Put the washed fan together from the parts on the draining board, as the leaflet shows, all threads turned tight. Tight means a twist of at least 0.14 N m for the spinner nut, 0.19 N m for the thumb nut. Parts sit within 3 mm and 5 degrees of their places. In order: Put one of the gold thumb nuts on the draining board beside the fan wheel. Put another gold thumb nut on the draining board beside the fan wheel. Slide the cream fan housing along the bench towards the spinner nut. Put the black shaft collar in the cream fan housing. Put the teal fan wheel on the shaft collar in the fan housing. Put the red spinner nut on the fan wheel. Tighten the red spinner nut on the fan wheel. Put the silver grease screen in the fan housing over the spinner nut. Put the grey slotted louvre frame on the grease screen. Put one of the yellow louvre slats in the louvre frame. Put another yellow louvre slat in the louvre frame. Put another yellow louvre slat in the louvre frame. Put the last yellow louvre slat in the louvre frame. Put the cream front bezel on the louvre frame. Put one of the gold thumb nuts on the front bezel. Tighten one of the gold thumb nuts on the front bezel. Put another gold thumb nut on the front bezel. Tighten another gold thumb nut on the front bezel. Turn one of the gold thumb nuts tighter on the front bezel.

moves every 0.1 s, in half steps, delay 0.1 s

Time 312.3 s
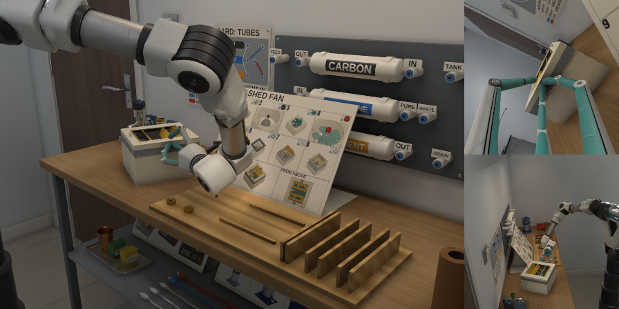C519 R455599564452499588492600496009t500481698i509503696m496504697e486524450

R506500484t500500501i506505502m489505501
R503500490i506505503m489505502
Rt500500501i504504501m493504501
Rt500500501i503502501m497502501
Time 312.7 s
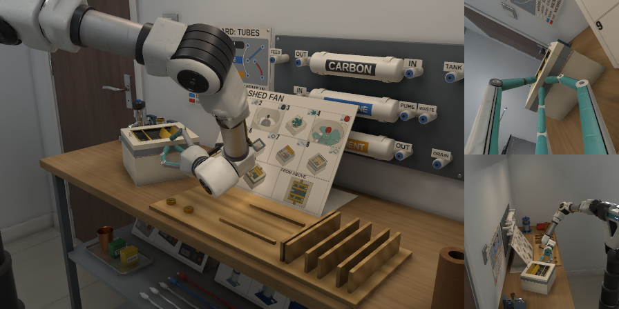C519 R456599562452499588492600496022t500481699i514508699m486508699e486523449

hold
hold
R499492492500500498500m499500500
R502486480497502494500t500497500i503502500m497502500
R504482462491508485500t500496500i504502500m496502500
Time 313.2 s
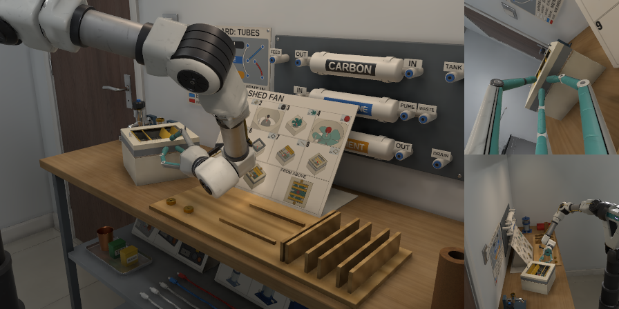C519 R456599561452500588493600496025t500481699i517509699m484510699e486523449

R501480444482516474500
R496484433474524459500
R491486427465528448500
R487490428457526442500
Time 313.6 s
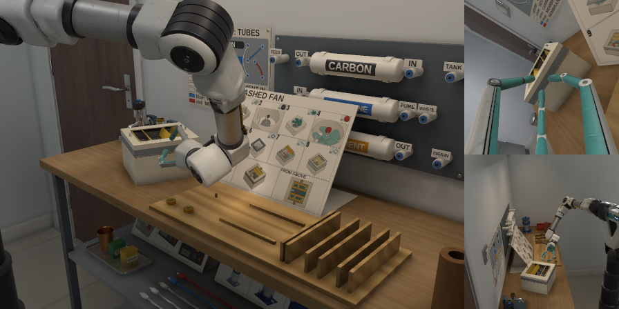C519 R458598553463516591508599486033t500477700i520511699m480512699e485513439

R489494431454524439500
R490498439451516441500
R493500443449508443500
R495502449447498447500
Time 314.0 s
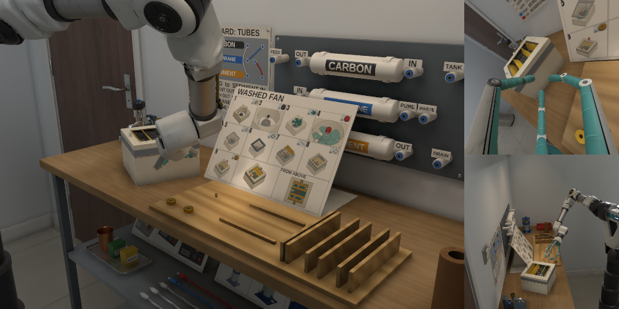C519 R458599541486549586536583458033t500477700i520511699m480512699e479496423

R498504456446490451500
R498508458444480456500
R498512462440472460500
R498514462437464466500
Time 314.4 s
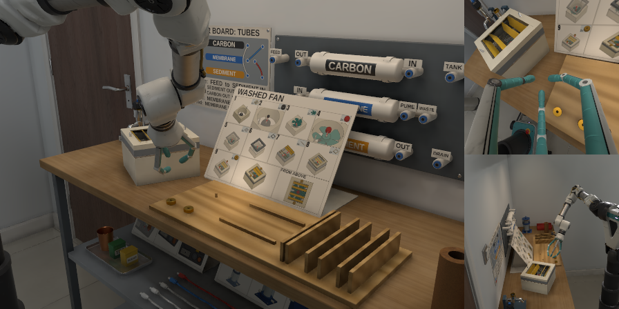C519 R460602532499575566560553440033t500477700i520511699m480512699e475489419

R495514465436458472500
R495510467438452478500
R495508471437448482500
R494508475441446488500
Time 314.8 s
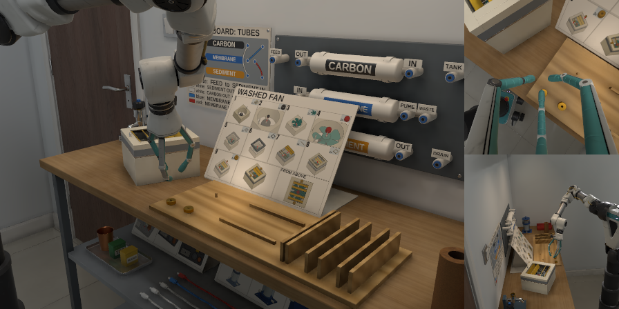C519 R460606525501594535581520444033t500477700i520511699m480512699e479489426

R494512477445448491500
R494520483456456496500
R495530487466468497500
R497532492480480498500
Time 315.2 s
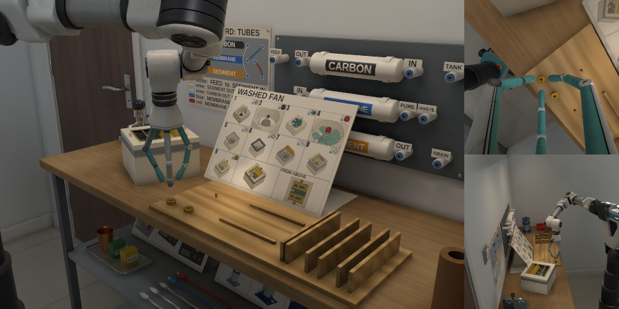C519 R460609519500600507594503466033t500477700i520511699m480512699e484503435

R496528496
R496518498
hold
hold
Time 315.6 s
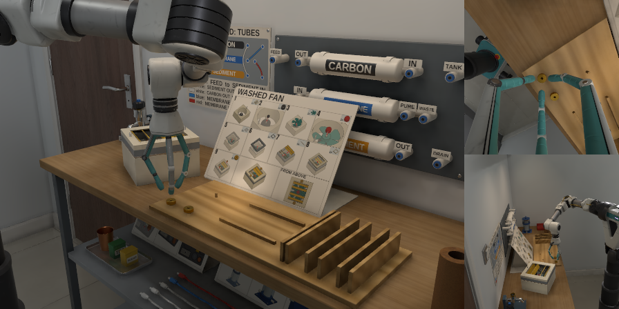C519 R460614518500600500596500472033t500477700i520511699m480512699e485510439

R498500500
hold
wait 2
R496504500
R496514500
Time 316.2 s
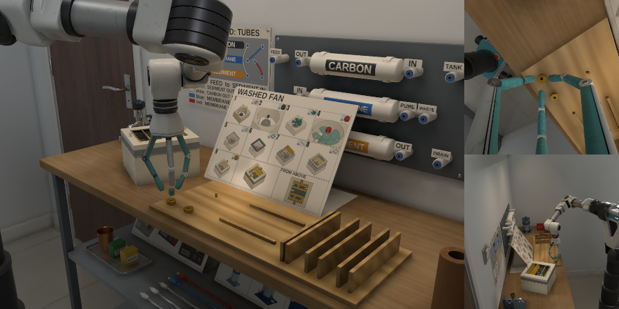C519 R460614518500600500596500472033t500477700i520511699m480512699e485510439

R498526500
R498532498
R498532498
R496528498498500500500
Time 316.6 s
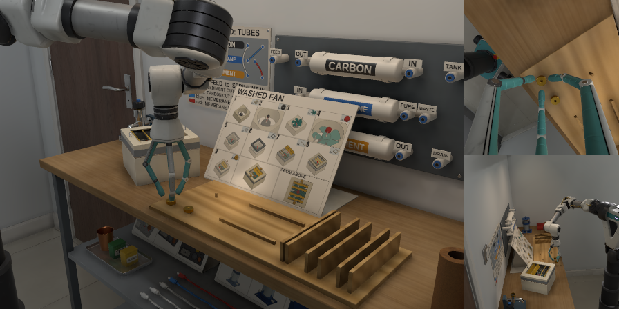C519 R460619518500600500596500472033t500477700i520511699m480512699e485512440

R498522500
R498516500
R498508500
hold
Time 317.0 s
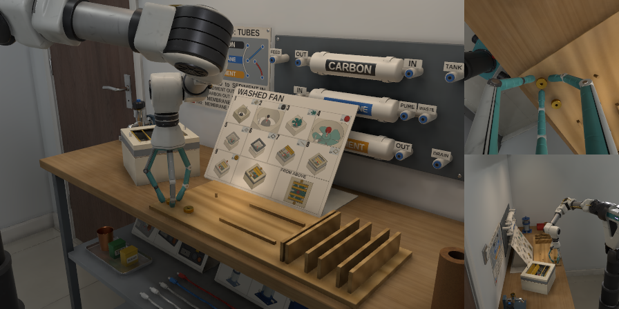C519 R460623518500600499596500472033t500477700i520511699m480512699e485515441

hold
Rt500503500i498499500m502499500
Rt500505500i496498500m504498500
Rt500505500m504498500
Rt500505500i496498500m504498500
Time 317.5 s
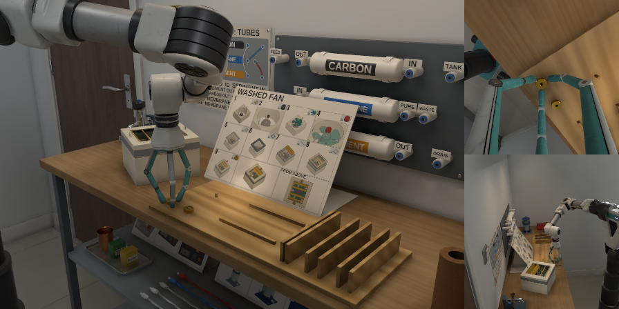C519 R460623518500600499596500472029t500480700i519510699m482511699e485515441

Rt500505500i496498500m504498500
Rt500501500m504497500
Rt500503499i497498499m503498499
Rt500507497i492495497m508495497
Rt500509497i490494496m510494496
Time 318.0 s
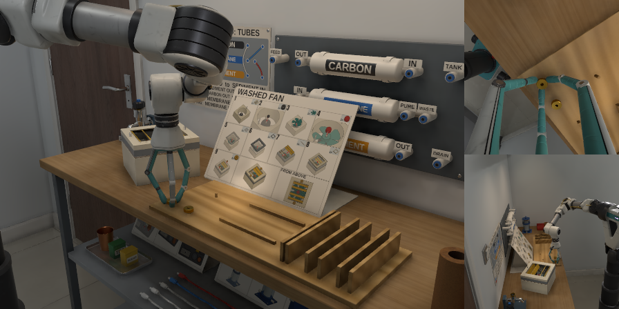C519 R460623518500600499596500472022t500483700i516509700m485509700e485515441

hold
Ri490494496
hold
hold
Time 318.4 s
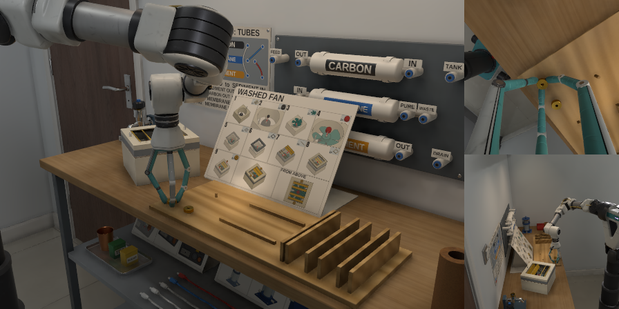C519 R460623518500600499596500472020t500485699i515509699m486508699e485515441

R496490500
R496480500
R497462506500496498500
R498448516500490498500
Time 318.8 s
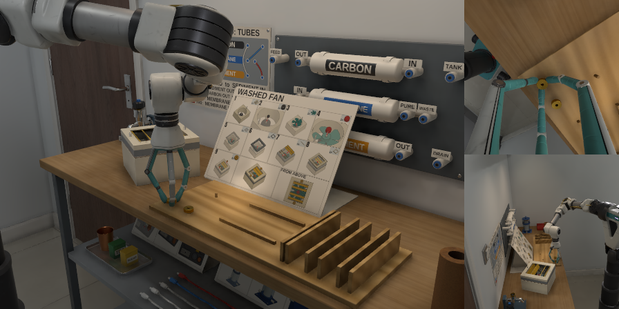C519 R460622518500600499596500472020t500485699i515509699m486508699e485515441

R502436538500478500500t500507498m510495496
R504430563498466500500
R508424587498452502500
R506422603498444500500
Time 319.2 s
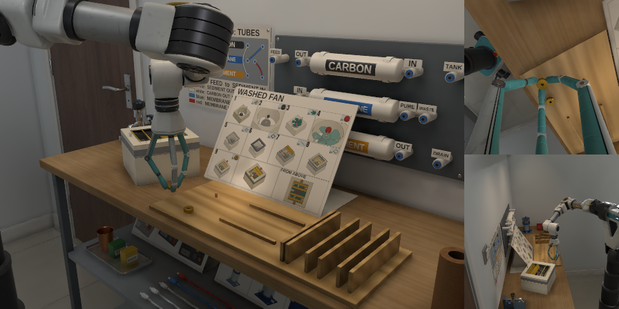C519 R461613523500600499598499483020t500485699i515509699m486508699e486515443

R505420611498438500500
R503420613500434500500
R503420613502430500500
R501424613502430500500
